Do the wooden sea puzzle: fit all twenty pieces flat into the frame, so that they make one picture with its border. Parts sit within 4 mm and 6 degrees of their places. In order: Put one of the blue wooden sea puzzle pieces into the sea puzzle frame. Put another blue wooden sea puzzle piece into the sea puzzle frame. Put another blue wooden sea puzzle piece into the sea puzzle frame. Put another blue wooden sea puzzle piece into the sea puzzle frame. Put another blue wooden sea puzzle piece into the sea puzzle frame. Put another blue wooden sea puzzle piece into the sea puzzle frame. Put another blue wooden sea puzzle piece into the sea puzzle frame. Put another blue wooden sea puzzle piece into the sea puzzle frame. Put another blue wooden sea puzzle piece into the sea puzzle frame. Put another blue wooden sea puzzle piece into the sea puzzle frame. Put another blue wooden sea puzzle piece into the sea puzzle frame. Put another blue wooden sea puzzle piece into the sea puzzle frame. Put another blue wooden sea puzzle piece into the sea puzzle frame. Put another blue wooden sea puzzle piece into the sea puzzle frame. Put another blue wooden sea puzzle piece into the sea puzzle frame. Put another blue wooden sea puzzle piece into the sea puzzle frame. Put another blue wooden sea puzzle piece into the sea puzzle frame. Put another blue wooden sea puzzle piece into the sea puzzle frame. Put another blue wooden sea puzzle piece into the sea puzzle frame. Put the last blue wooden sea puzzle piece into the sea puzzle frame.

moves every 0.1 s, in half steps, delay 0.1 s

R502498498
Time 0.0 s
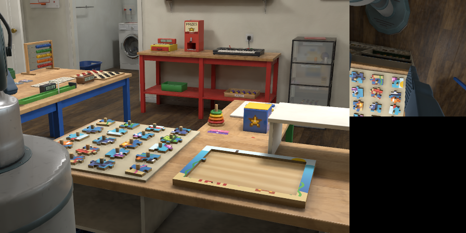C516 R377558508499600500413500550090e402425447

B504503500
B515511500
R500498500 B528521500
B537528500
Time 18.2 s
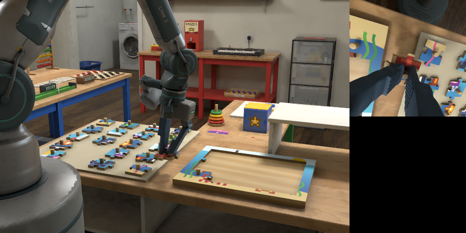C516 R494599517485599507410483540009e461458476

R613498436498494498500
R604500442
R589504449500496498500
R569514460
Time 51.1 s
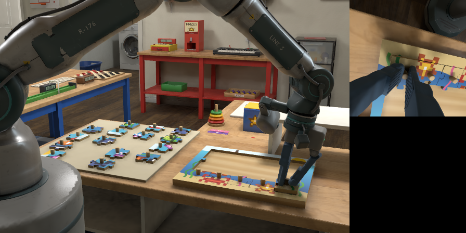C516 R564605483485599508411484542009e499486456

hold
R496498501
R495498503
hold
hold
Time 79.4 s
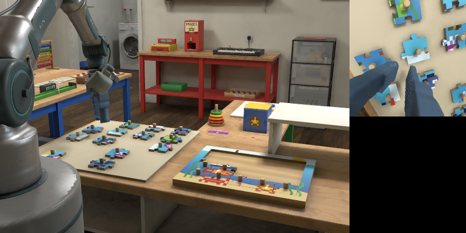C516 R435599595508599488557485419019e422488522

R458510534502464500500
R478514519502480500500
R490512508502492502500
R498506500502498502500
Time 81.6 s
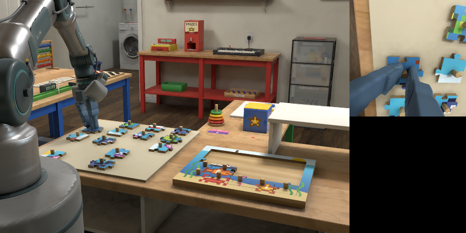C516 R424609606511599492582486444011e416499527

hold
R501496496
R501490496
R503478495
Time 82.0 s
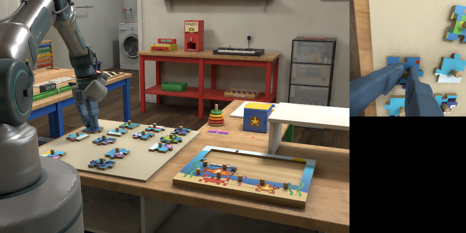C516 R424609605512599492582486444010e416499527

R505464495500502500500
R515458486500512500500
R529460473500522500500
R552468456500538500500
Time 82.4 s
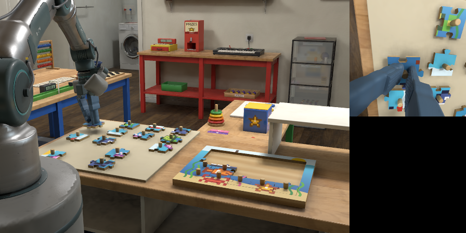C516 R426602604511599492578486440010e417495526

R570478439500552500500
R588488425498566500500
R598492416498574500500
R603496411498578498500
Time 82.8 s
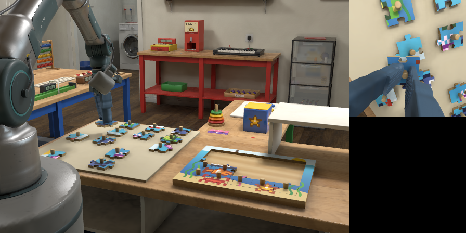C516 R441599591507599488549486414010e425485520

R603496411498578498500
R601496412498578500500
R604496413500578500500
R604496413500578500500
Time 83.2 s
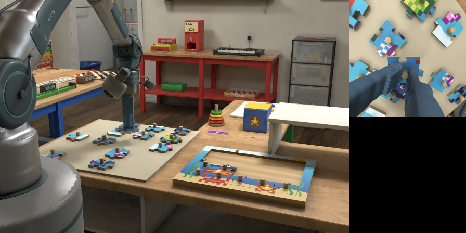C516 R462599573499599485496485401010e439478512

R601498412498578498500
R602498414498578498500
R602498414498578500500
R602496416500578500500
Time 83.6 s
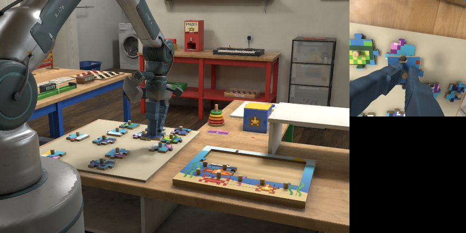C516 R483599556491599488443485419010e452473502

R602498416500578500500
R602496416498578498500
R602496416498578498500
R602498416500578498500
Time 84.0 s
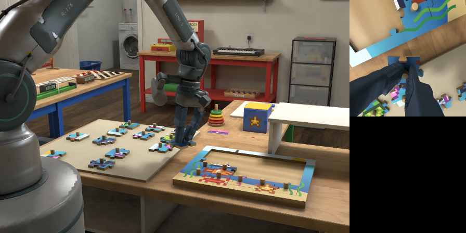C516 R504599538485599494409484462010e466471491

R602498416500578500500
R602498418500578500500
R601498420500576498500
R592500426500570498500
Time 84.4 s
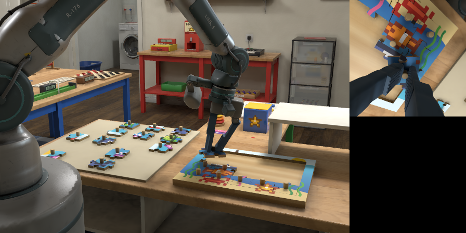C516 R525599521483598504403482517010e477472479

R580504435500560498500
R560512450500546498500
R542518466500532498500
R520522481498518498500
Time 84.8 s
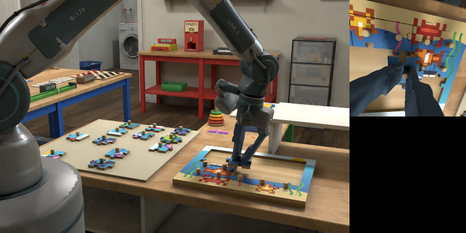C516 R541601509485598510417482553010e486475470

R508522492498508498500
R502512498500502498500
hold
hold
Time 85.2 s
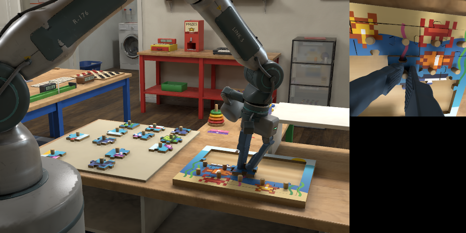C516 R543605507487599510421483558010e489478469

R496498499
hold
R496500501
R496500501
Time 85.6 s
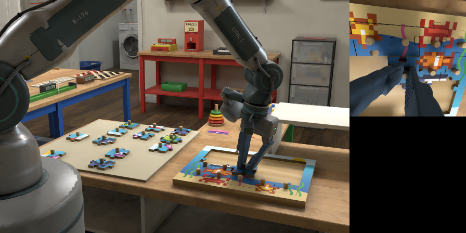C516 R543605507487599510420483558010e489477469

R496502501
R496502501
R498502500
R498502500
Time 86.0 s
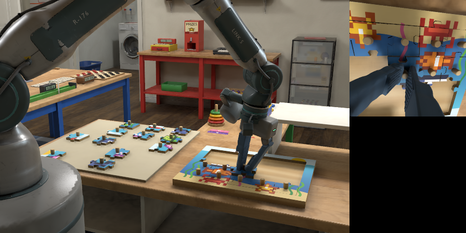C516 R543606507487599510420483558010e489478469

hold
hold
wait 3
R494498501
hold
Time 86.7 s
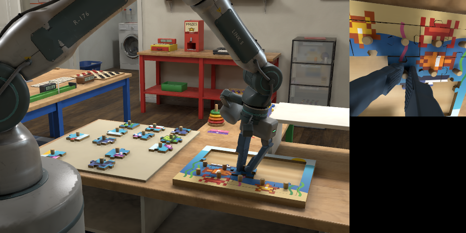C516 R543607507487599510420483558010e489478469

hold
hold
R498500498
R498504498
R498504498
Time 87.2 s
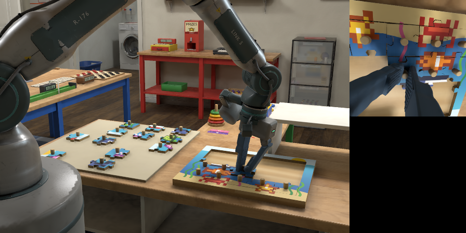C516 R542607508487599510420483558010e489478470

R498502498500500500510
hold
hold
hold
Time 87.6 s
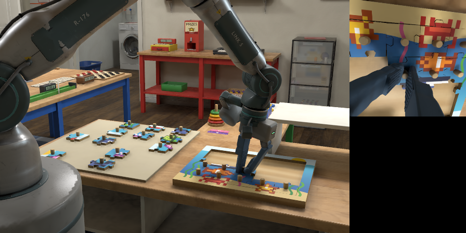C516 R542608507487599510420483558013e489479470

R498496498
R496478501
R495458503500498500500
R485454516500488498500
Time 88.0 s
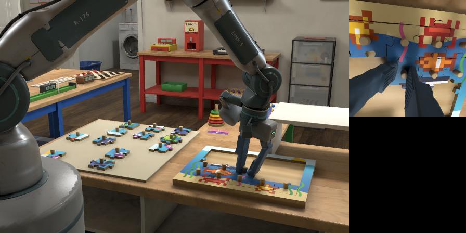C516 R542607507486599510420483558020e489478469

R474466530500476500500
R457480555500458500500
R443488574500442500500
R428494592500430500500
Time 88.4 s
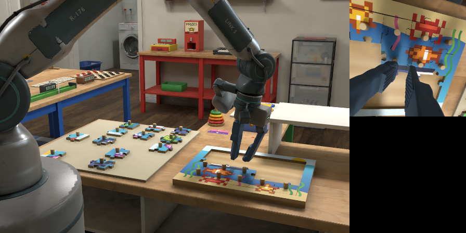C516 R538600514485599508412484544020e484475472

R422496601500422500500
R419498604500420500500
R421496606500420500500
R421496604502420500500
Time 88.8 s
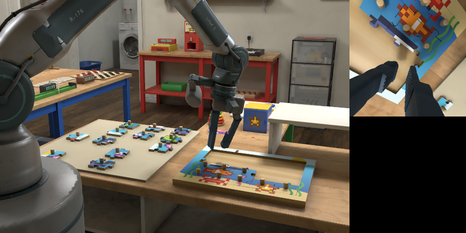C516 R523599534484599499401484493020e477476486

R421498604502420500500
R421498604502420500500
R423498605500420500500
R429500596500428500500
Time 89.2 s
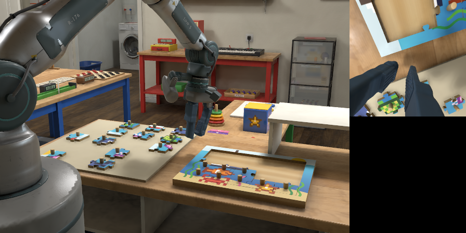C516 R507599556488599491421485440020e467481500

R439502583502438500500
R452506562502452502500
R466510542502466502500
R482514522502482500500
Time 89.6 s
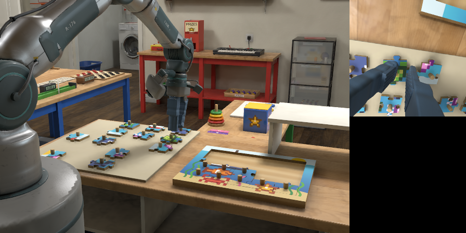C516 R495600574493599487456485411020e459488510

R492512510502492500500
R498506502
R500502498
hold
